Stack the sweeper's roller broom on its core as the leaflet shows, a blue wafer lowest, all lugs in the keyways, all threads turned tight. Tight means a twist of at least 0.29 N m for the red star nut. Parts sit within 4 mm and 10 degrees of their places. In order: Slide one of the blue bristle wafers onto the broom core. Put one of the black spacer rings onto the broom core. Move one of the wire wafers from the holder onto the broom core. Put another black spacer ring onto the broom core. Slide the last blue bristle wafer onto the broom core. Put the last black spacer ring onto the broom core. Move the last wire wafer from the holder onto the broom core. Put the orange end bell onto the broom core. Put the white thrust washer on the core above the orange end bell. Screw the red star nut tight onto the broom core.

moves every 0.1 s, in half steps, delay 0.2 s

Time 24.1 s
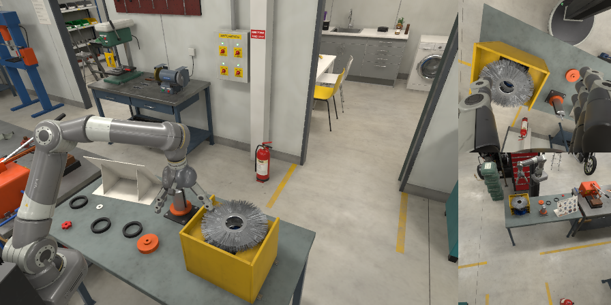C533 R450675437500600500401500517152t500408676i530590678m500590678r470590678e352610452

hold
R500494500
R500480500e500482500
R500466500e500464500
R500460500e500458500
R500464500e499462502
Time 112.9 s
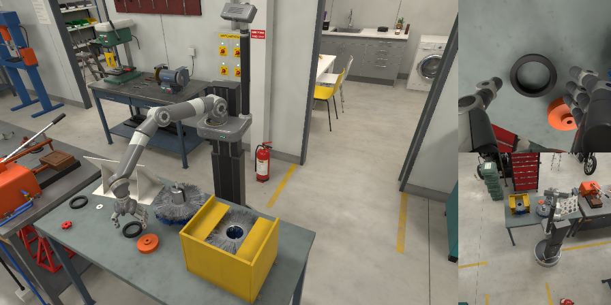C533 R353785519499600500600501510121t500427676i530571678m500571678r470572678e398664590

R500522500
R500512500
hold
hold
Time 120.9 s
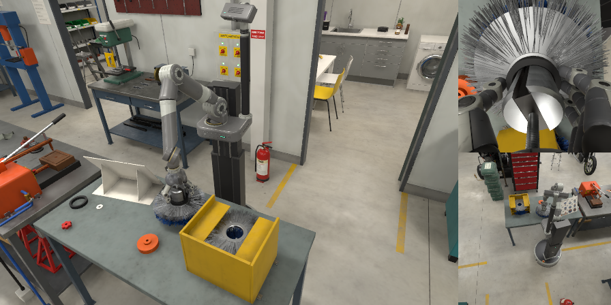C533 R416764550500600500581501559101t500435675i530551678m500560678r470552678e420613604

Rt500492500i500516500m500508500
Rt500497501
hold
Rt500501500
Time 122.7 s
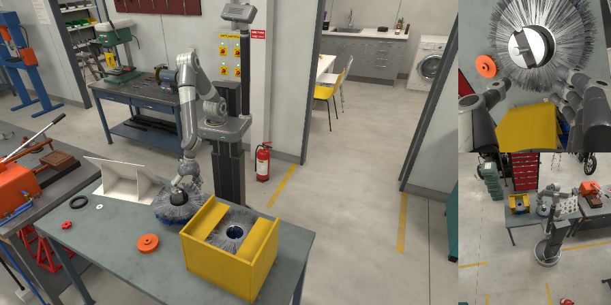C533 R434743539475596489578527557072t500446676i530542678m500541678r470540678e446599607

R597492492484492523500t500512500i500488500m500489500r500495500
R599500497481490522500t500512500i500494500m500494500r500495500
R604508502481488520500t500512500i500496500m500496500r500497500
R606516501480484519500t500513500m500499500r500497500
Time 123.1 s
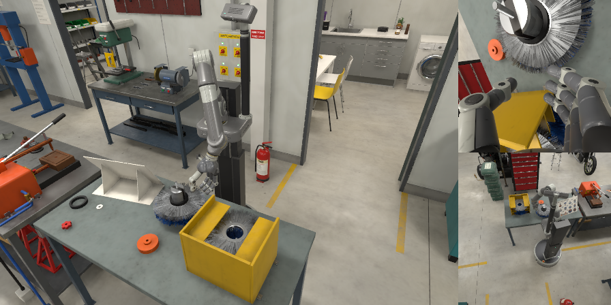C533 R455741536460588475568547556047t500458676i530529678m500528678r470530678e465598606

R605522500478484518500t500506498i500495499m500496499r500496499
R603530499479482516500t500503500i500499500m500499500r500499500
R601534494480480515500t500505499i500498500m500498500r500498500
R600538487478480514500t500512498i500495499m500495499r500495499
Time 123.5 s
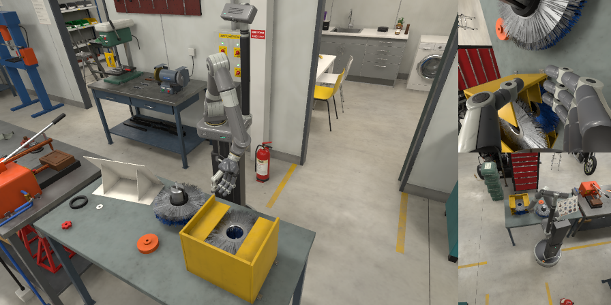C533 R478745536453576456553564555034t500468675i530526678m500526678r470526678e484603600

R596540480477478515500t500501500i500500499m500500499r500499500
R590542471477478515500t500499501i500502500m500502500r500502500e587574467
R585544459478478514500e583578471
R570542452480478513500
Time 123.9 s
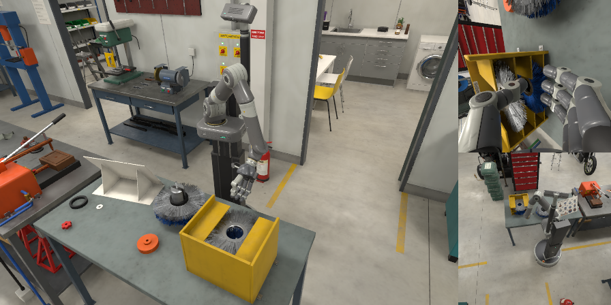C533 R500754531454562437537579550029t500472675i530525677m500525677r470525678e504618592

R558536450481480511500
R543528458485484508500
R525518472490490506500
R508508484496494503500
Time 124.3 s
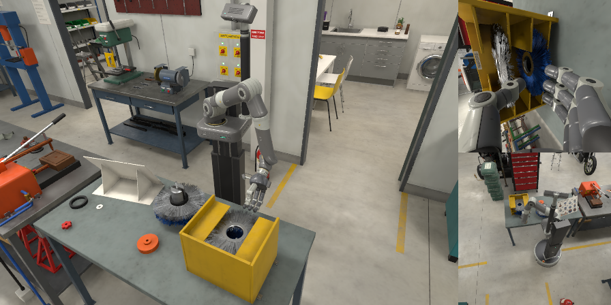C533 R515762520459548422522588542032t500471676i530527678m500526678r470527678e519633589

R501502494
hold
R498500499
hold
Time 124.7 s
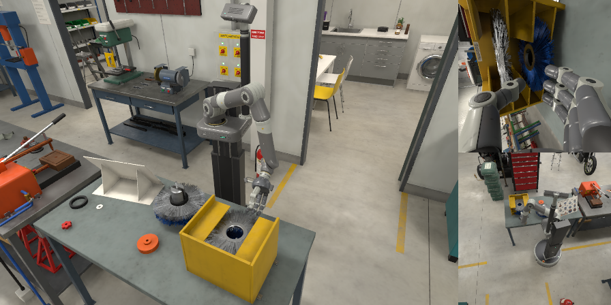C533 R516763518461547421521588542032t500471676i530527678m500526678r470527678e520635589

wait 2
R498500499
hold
R498500499
R497500501
hold
R500502500
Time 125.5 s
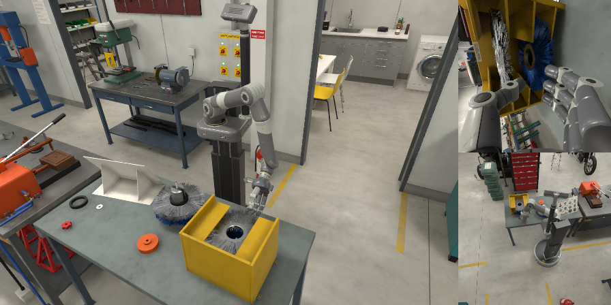C533 R515763518461547421521588542032t500471676i530527678m500526678r470527678e520635589

R497512496497500501500
R495524493
R491546487496500503500
R487568480496500503500
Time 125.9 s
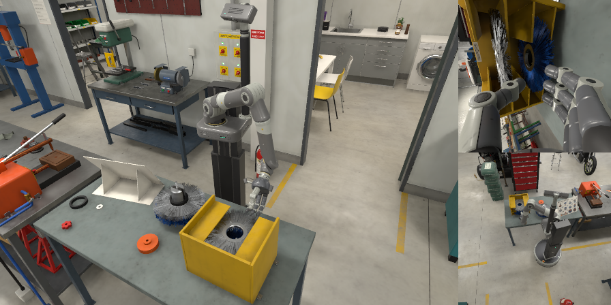C533 R515765518460546421521589541032t500471676i530527678m500526678r470527678e521638588

R483574472495498502500
R477566464495498502500
R475546461e490550475
R475526459e480528477
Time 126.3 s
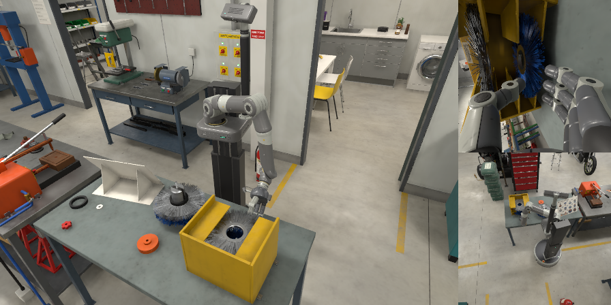C533 R512779512460542419519591538032t500471676i530527678m500526678r470527678e525655583

R480512464e480516481
R484504470500500500500e484506488
R490500480e488502492
R495500488
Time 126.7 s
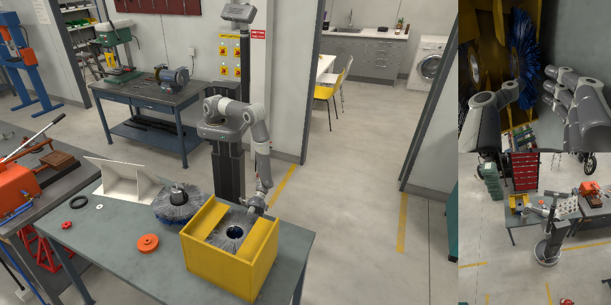C533 R507785504459542419518591537032t500471676i530527678m500526678r470527678e521660579

hold
hold
hold
hold
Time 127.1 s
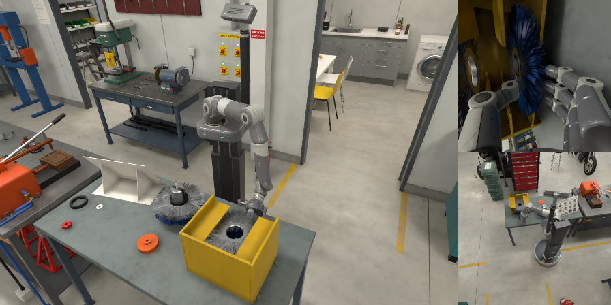C533 R506785501459542419518591537032t500471676i530527678m500526678r470527678e520660578

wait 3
Rt500506500i500495500m500496500r500496500
hold
Rm500495500r500496500
Rt500506500i500499500m500495500r500496500
Rt500506500m500500501r500495500
Rt500501499m500499500r500500501
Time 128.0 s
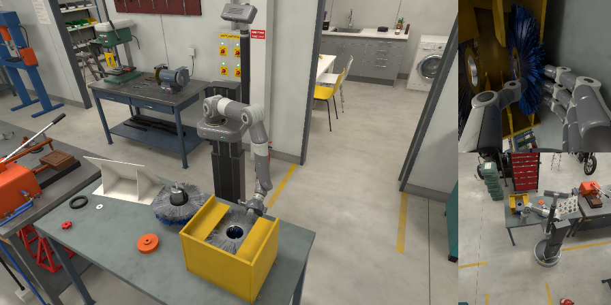C533 R506785501459542419518591537023t500476676i530523678m500523678r470524678e520660578

Rt500510496i500494498m500494498r500496498
Rt500519492i500489497m500489496r500490496
Rt500525488i500485495m500485494r500486494
Rt500524489m500486495r500487496
R503498504t500524489m500486495
R505496507500500500500
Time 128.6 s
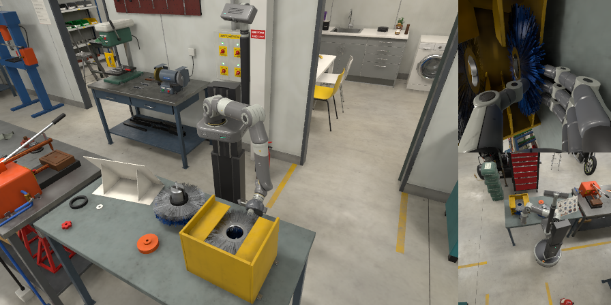C533 R506785501459541419518591537018t500479675i530522678m500521678r470522677e520660578

R509494513497500501500
R514492522495500502500
R519488534494500504500
R525484544490500506500
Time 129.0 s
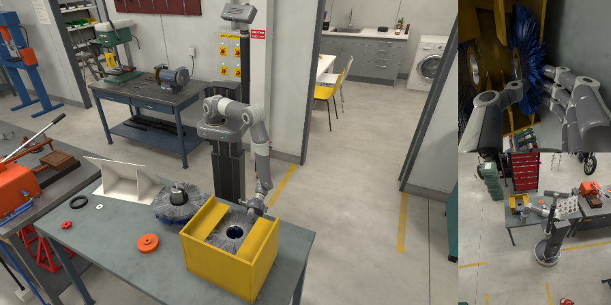C533 R507784503459540418518592536018t500479675i530521677m500521678r470521678e523660580

R531482551485500508500
R535482557482500509500
R537482560482502509500
R538482563482502509500e552524548
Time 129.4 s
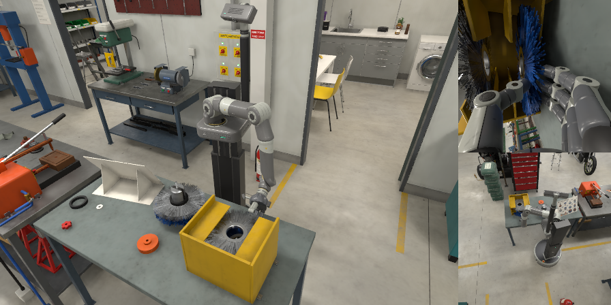C533 R514780515458529414513596526016t500480675i530520677m500520677r470520677e533662588

R543482563482504509500e550530549
R547482563482508509500e550530553
R556482563484514510500e548530557
R561484567487518509500e543528557
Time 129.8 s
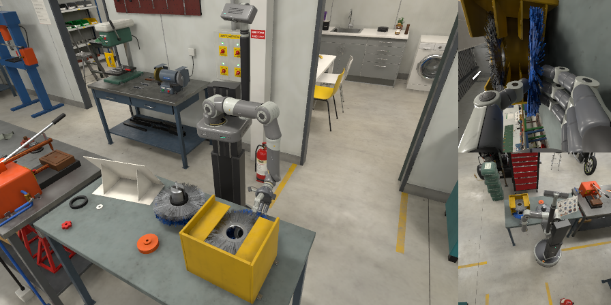C533 R524775529454516413508599514015t500480675i530519676m500519676r470519677e544667599

R564486569489520508500i500490498m500490498e541532558
R566486570490522506500e538532559
R561484572489524508500e535540557
R550480571486526511500
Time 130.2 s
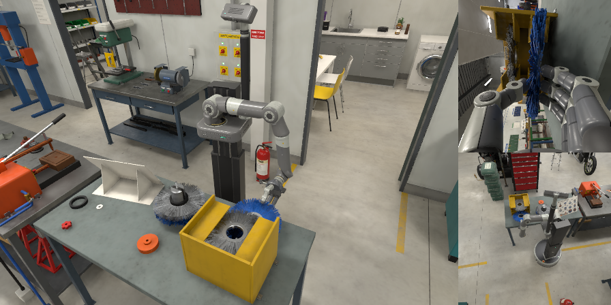C533 R536773543442508419504600507016t500479676i530518676m500518676r470519677e552672611

R528478571485526513500
R506472570483524516500
R483466567482524518500
R462460564484522519500
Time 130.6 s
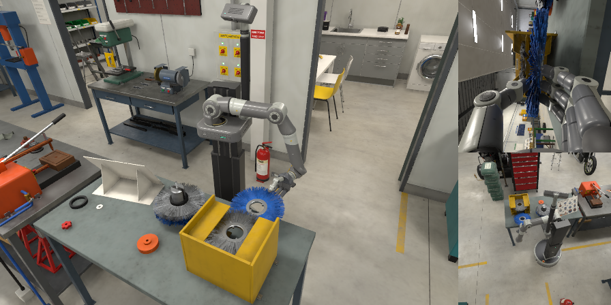C533 R544768559427497431498600499016t500479676i530519677m500518677r470519677e558680624

R448452552488520516500
R435444537489520513500
R427438518494522508500e490452475
R422432500496522505500e481440457
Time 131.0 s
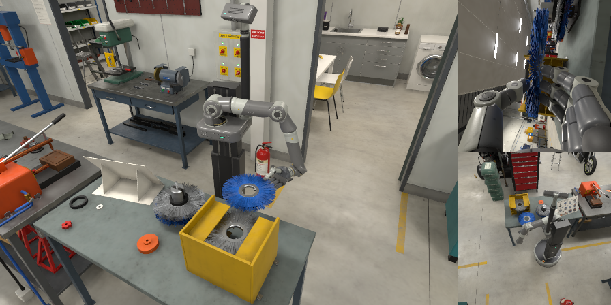C533 R533757574417483446485598491016t500479676i530519677m500518677r470519677e560676629

R420432486496522503500e475438455
R417434478498524504500e470442452
R413440473498526504500e464448447
R410446470498526504500
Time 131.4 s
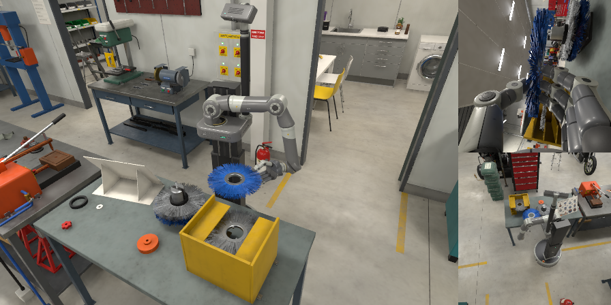C533 R518744573411482459483598492016t500479676i530519677m500518677r470519677e554661618

R408454466498526504500
R406462465498524504500
R404472464499522502500
R402480463499522502500
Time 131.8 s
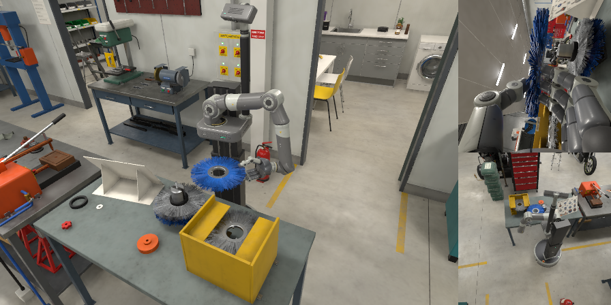C533 R498733566404481477481598496016t500479676i530519677m500518677r470519677e545652606

R403486462498522504500e451500441
R403494462498520504500e448506439
R402500459499518502500t500525488r500491497
R402502459501516503500
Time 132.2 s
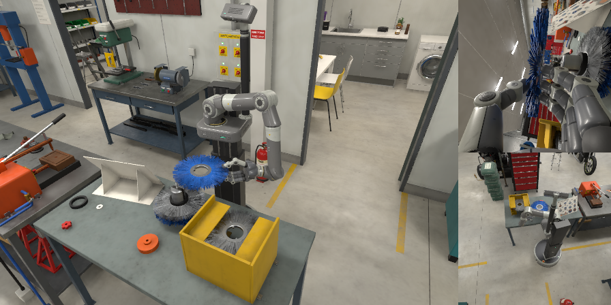C533 R474729557402481496481598499016t500479676i530519677m500518677r470519677e533650592

R409504462501514503500
R420506468499512502500
R441506476499510502500
R461504485501506503500
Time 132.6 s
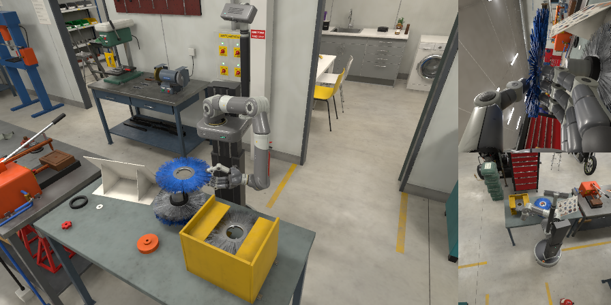C533 R456730549402481507481598501016t500479676i530519677m500518677r470519676e522653582

R479500492
hold
hold
hold
